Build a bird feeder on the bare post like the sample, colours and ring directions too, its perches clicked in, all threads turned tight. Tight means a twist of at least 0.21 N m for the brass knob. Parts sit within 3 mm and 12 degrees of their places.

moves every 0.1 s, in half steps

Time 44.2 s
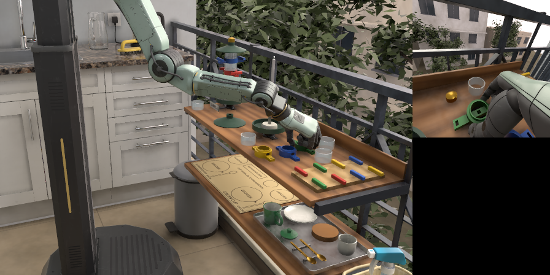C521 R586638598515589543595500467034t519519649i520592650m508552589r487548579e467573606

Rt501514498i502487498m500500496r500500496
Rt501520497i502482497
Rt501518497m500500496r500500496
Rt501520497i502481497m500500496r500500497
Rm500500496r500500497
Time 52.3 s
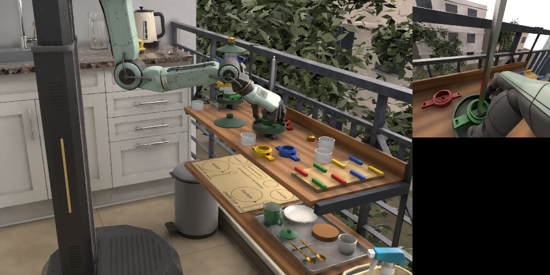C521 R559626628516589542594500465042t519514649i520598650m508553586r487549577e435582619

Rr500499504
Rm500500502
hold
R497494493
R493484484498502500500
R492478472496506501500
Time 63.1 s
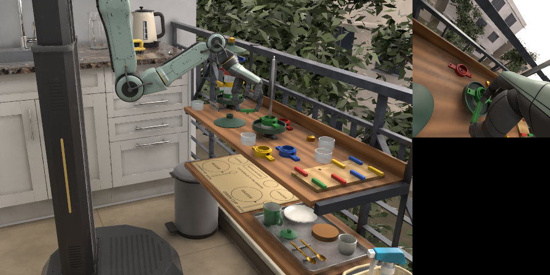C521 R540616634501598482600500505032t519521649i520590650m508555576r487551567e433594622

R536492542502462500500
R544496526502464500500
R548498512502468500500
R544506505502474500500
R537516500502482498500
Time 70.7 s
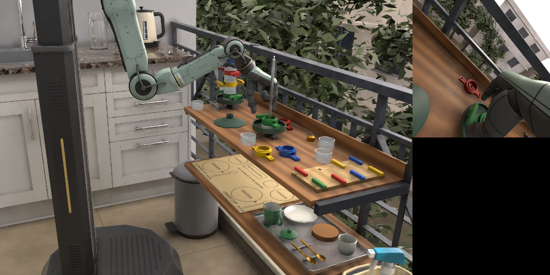C521 R554618641507598484592500539041t521517648i519602650m508552590r487548580e444593623

R463478502498514500500t499496500
R453490498498520500500i500498500
R450500485498528500500
R451506469498532502500
R462508449500534502500
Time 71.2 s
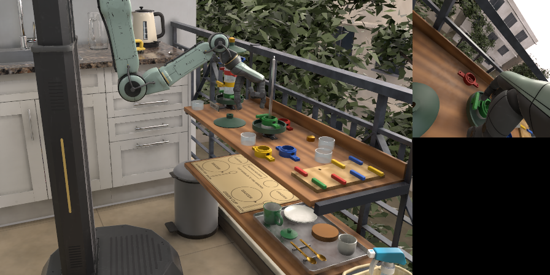C521 R541615638504598481598500518044t520513648i519600650m508552590r487548580e434594622

R476508431500534500500
R489508416502534500500
R502508406504534501500
R514506399504534501500
R522504398502532500500
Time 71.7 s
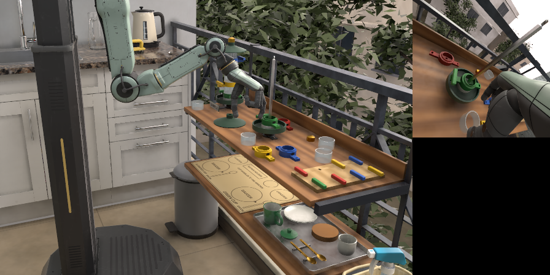C521 R539617614498599485599500485044t520513648i519600650m508552590r487548580e431594621

R528504400502530498500
R532504398504528499500
R536504399504526499500
R539502402502526498500
R543502403503526497500
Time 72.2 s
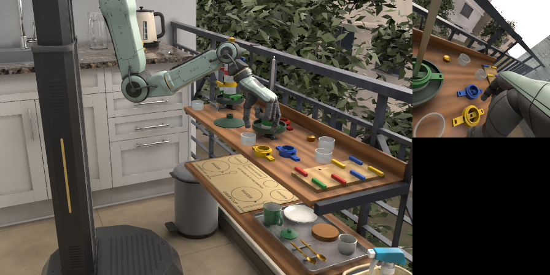C521 R547619587495599490591501460044t520513648i519600650m508552590r487548580e443593617

R545502403503526497500
R547504406503526497500
R549504406503526497500
R549504406501528496500
R550504409501530496500
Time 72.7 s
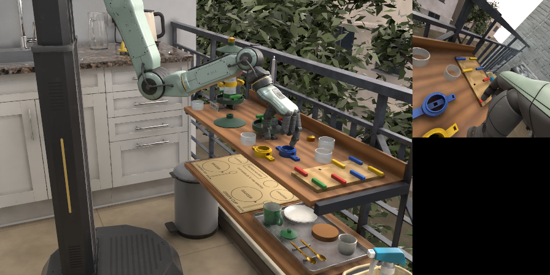C521 R560620561495600496578501437044t520513648i519600650m508552590r487548580e459588608

R550506409501530496500
R550508409501530494500
R550508409501532496500
R550508411501532496500
R546506418499528496500
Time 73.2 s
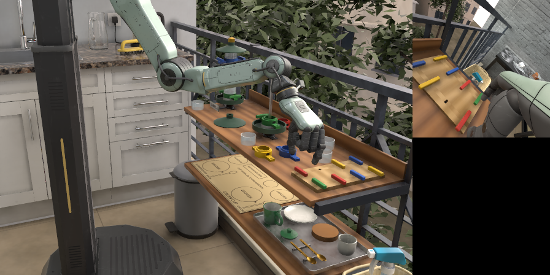C521 R574622536497600500556501417044t520513648i519600650m508552590r487548580e477576595

R538504428499524496500
R530500445499518496500
R523500462499512496500
R513500476
R506498491498502498500
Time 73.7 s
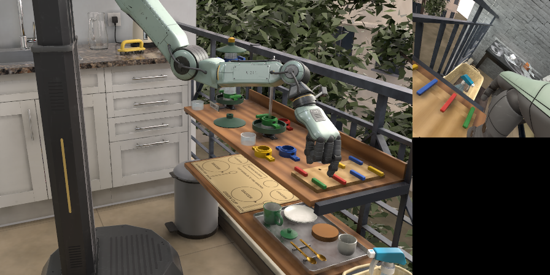C521 R581623523500600500543500410044t520513648i519600650m508552590r487548580e488566588

hold
hold
hold
R502516500
R502534500500502500500
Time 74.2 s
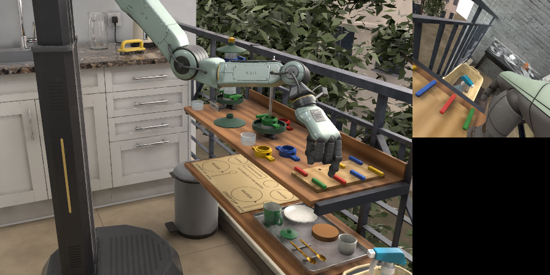C521 R581625522500600500542500409044t520513648i519600650m508552590r487548580e488566588

R502540500
R502538500500502500500
R500532502
R498524502
hold
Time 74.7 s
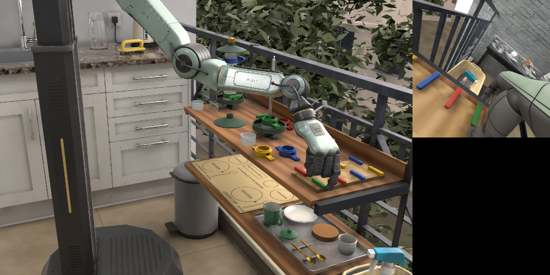C521 R581634523500600500541500409044t520513648i519600650m508552590r487548580e489565587

hold
R500500500
hold
Rt499502500i500498500
Rt499506500i500495500
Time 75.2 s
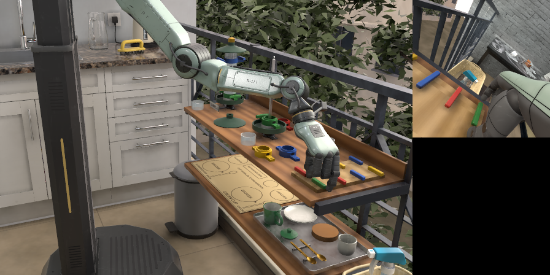C521 R581635523500600500541500409043t519514648i519599650m508552590r487548580e489565587

hold
Rt500505500i500495500
Rt500504500i500495500
Ri500495500
Rt500503500i500499500
Rt501505500i501494500m500500499r500500499
Rt501513498i502487498m500499496r500500496
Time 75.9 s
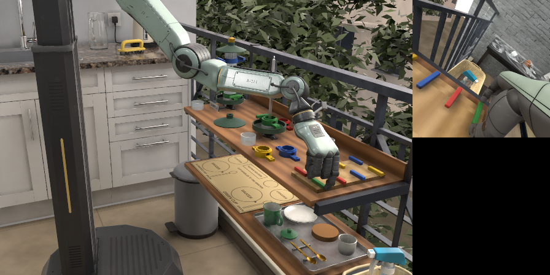C521 R581634523500600500541500409033t519520649i519592650m508552590r487548579e489565587

Rt502518497i503481497
Rm500500496r500500496
Rt501520497i502481497m500500496r500500497
Rm500500496r500500497
Rm500500496r500501497
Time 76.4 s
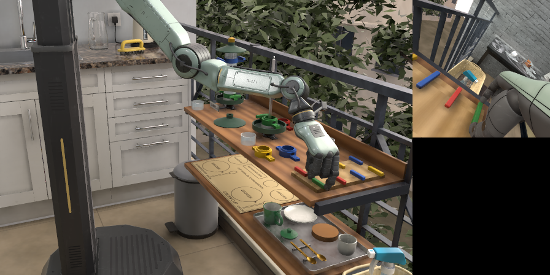C521 R581634523500600500541500409031t519521649i520591650m508552583r487549573e489565587

hold
R500498500m500500496r500501497
R500488500
R500478500m500501497r500501497
R499472504500498500500
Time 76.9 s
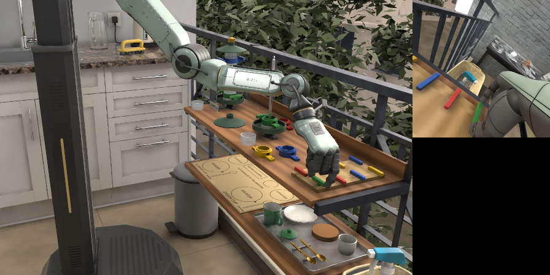C521 R581632523500600500541500409031t519522649i519591650m508552578r487550569e489565588

R497470512500494500500
R496470528500488500500m500501498r500501499
R493472543500480500500
R489476559500472500500
R487480571500466500500
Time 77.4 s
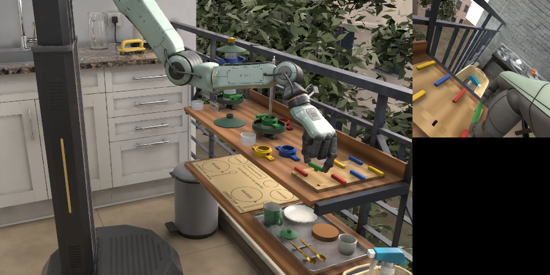C521 R580624532501600500555499416032t519522649i519591650m508554575r486551568e482572593

R488484577502464502500
R488488577502462502500
R488490577502462500500
R487490579502462500500
R487490579502464500500
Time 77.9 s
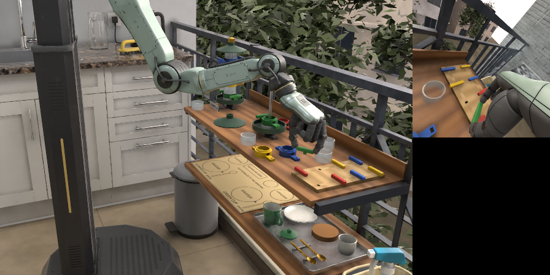C521 R576620553500600499580500440032t519522649i519591650m508554575r486551568e471581601

R487492579502464500500
R487492579502462500500
R488490577502462500500
R487490579502462500500
R487490579502462500500
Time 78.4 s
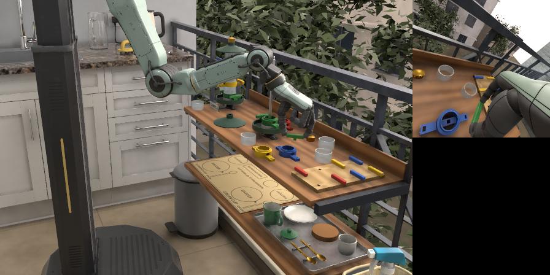C521 R572617575500600499596499472032t519522649i519591650m508554575r486551568e464586607

R488488577502462500500
R487488579502462500500
R489490579502462500500
R489490579502464500500
R487494579502464502500
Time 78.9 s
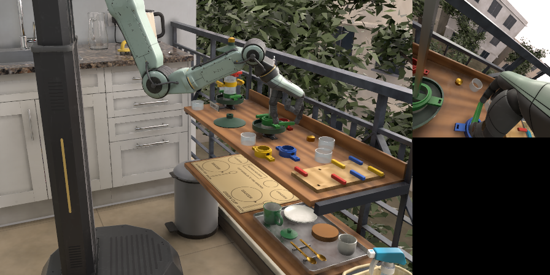C521 R568614597501600499600499507032t519522649i519591650m508554575r486551568e460588611

R488496577502464502500
R489500571502466500500
R490504563502470500500
R492512547502476500500
R495518534502484500500
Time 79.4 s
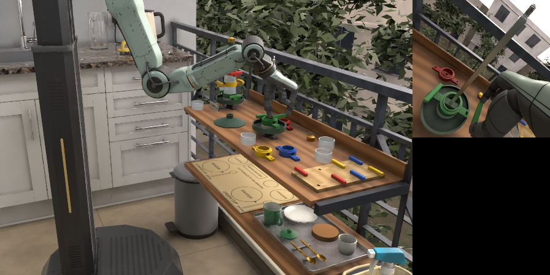C521 R565615615500600499593500536032t519522649i519591650m508554575r486551568e460588614

R498524518502492500500
R499526506
R500518502
R500506500
hold
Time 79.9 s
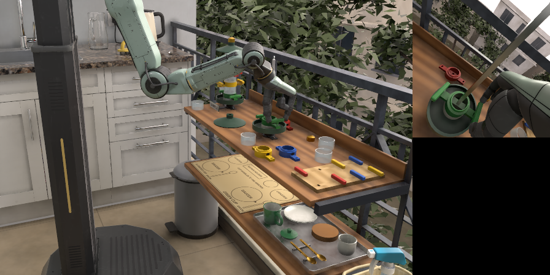C521 R565620617500600500592500540032t519522649i519591650m508554575r486551568e458589614

hold
R500502500500498500500
R502502500500496500500
R502504500
R500506500
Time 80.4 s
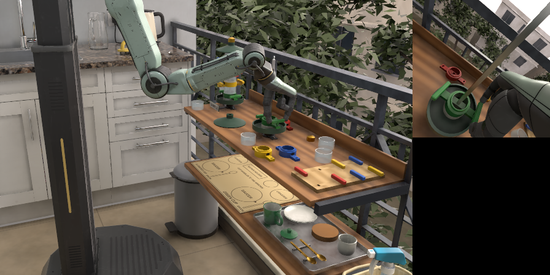C521 R565621617500600500591500541032t519522649i519591650m508554575r486551568e459589614

R500506500
R500506500
R500508500
R500510500
R500506500
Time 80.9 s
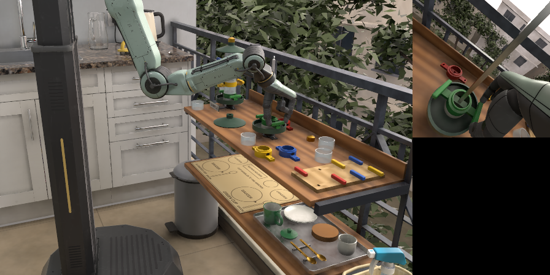C521 R565623617500600500591500541032t519522649i519591650m508554575r486551568e458589614

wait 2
Rt501510499i501490499
Rt500501500i500499500
Rt500499500i500501500
hold
Rt500499500i500501500
hold
Rt500495500i500504500m500500501r500500501
Rt500493500i500507500m500499506r500498505
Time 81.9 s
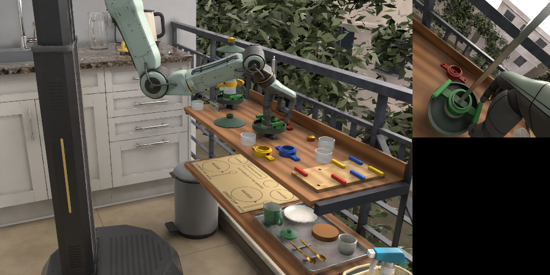C521 R565623617500600500591500541037t519518649i519594650m508554575r486551568e458589614

Ri500506500m500498509r500499506
Rt500497500i500503500m500499510r500499506
Rm500500507r500499506
Rm500501505r500499506
R500494500r500499504
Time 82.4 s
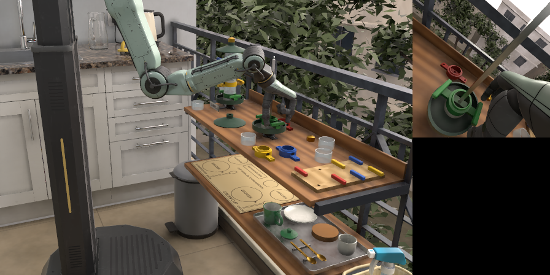C521 R565623617500600500591500541045t519512649i519599650m508552588r487549577e458589614

R498486500t500501500
R498480498
R500482498
R500488500
hold
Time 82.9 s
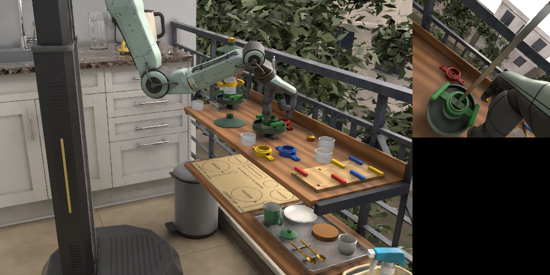C521 R565619617500600500591500541044t519513649i519599650m508553589r487549579e459588614

R500498500
hold
hold
Rt500503500i500497500
Rt500507500i500493500
Rt500510500i500490500
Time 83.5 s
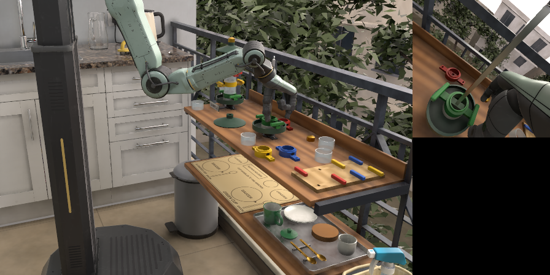C521 R565618617500600500591500541038t519517649i519595650m508553589r487549579e459588614

Rt500511500i500490500
Rt500511500i501490500
Rt500510500i500494500
Rt500503500i500494500
Rt500503500i500495500
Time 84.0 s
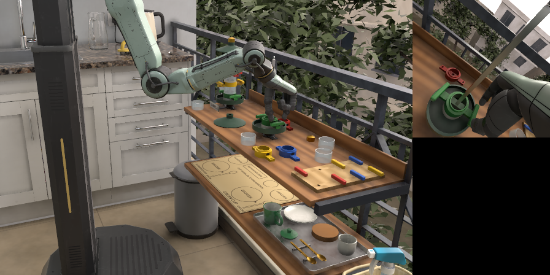C521 R565618617500600500591500541019t519530649i520583650m508553589r487549579e459588614

Rt501505499i501492499
Rt502521494i503480494m500500497r500500498
Rt500503499i500497499m500500501r500500501
Rt499495501i499506501r500500501
Ri498511503
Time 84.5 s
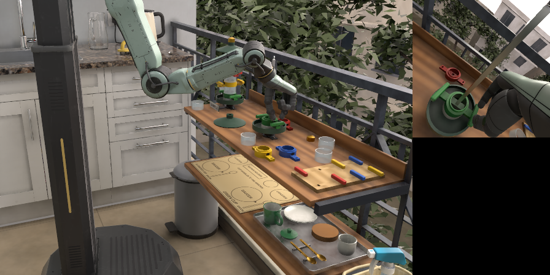C521 R565618617500600500591500541010t519536648i521577649m508553590r487549580e459588614

hold
hold
R500510500
R500520500
R500524500
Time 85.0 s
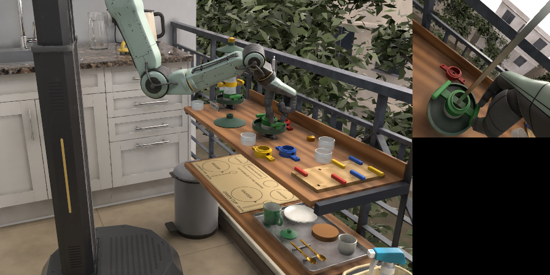C521 R565621617500600500591500541015t519532649i520579650m508553590r487549580e459589614

R500524500
R498528500t501501500
R498532500
R498534502i500502501
Rt501503500i500502501
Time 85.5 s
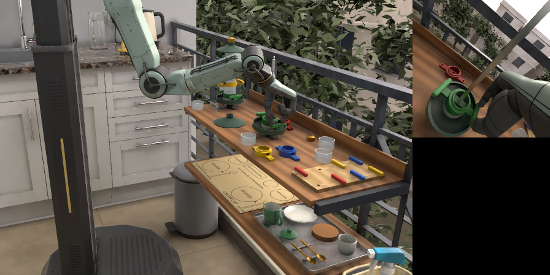C521 R565622617502600501591498541015t519531649i521577649m508553590r487549580e458589614

R496532501t501510498i501495499m500500498r500500498
Rt502517496i502489497m500499496r500500496
Rt502520495i502486496
Rm500500496r500500496
R497528503m500500497
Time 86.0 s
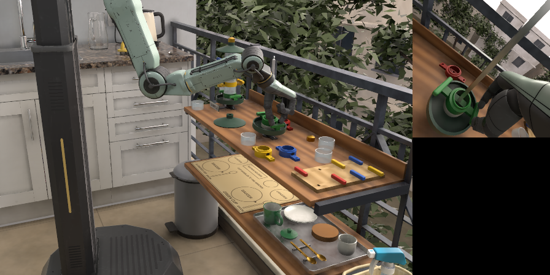C521 R565622616502600501591498541010t519533648i522572648m508552585r487549575e458589614

R499514504t501509498i500499500m500500499r500500499
R499498504t500492500i498515502m500500503r500500503
R501482504t500480501i498527503m500500503r500500505
R502468502t501477500i498529502m499500503r500500505
R504466493502504500500t500486500i499519500m499500503
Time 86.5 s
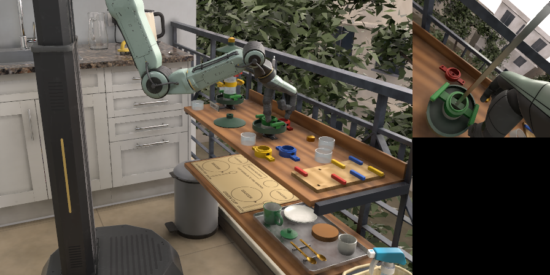C521 R565618617500600500591500541041t520515649i520598650m508552588r487548579e459589614

R508472481503508503500i500505500
R515484470507514504500
R521494460511518504500i500498500
R523506450513522505500
R527510440516528503500i500499500
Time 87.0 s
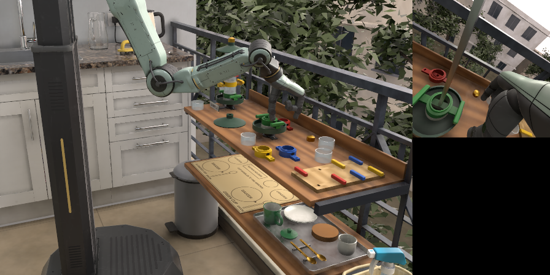C521 R570616606497599511597500525044t519513649i519600650m507552590r487549580e464586610

R530512437518530502500
R530512435518530502500
R528514435518530502500
R528514435518530500500
R528514435519530498500
